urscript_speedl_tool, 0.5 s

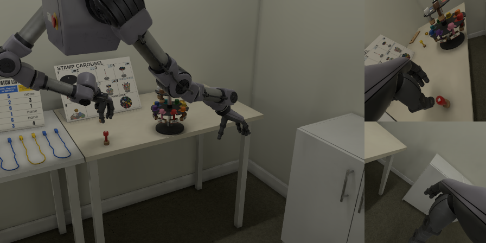R 217 718 1482, 0 100 0, 87 0 49, 96, tips 15 -12 123, 26 105 124, 5 106 125, -16 106 122, -40 102 103. L -335 680 1560, -1 100 1, -35 0 -94, 34, tips 15 -22 125, 23 -72 125, 5 -71 126, -11 -40 66, -27 -38 59. Base. Camera 1608, 0 41 91, 100 -1 0

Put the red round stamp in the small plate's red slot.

speedl(in_tool([0.000, 0.000, 0.000, 0.00, 0.00, 0.00]), a=5) # right
rq_move(0) # right
set_thumb([0.000, 0.000, 0.000]) # right
set_index([0.000, 0.000, 0.000]) # right
set_middle([0.000, 0.000, 0.000]) # right
set_ring([0.000, 0.000, 0.000]) # right
set_little([0.000, 0.000, 0.000]) # right
speedl(in_tool([-0.015, 0.020, 0.014, 0.00, 0.01, 0.00]), a=5) # left
rq_move(164) # left
set_thumb([0.000, 0.000, 0.000]) # left
set_index([0.000, 0.000, 0.000]) # left
set_middle([0.000, 0.000, 0.000]) # left
set_ring([0.000, 0.000, 0.000]) # left
set_little([0.000, 0.000, 0.000]) # left
set_base([0.000, 0.000, 0.000])
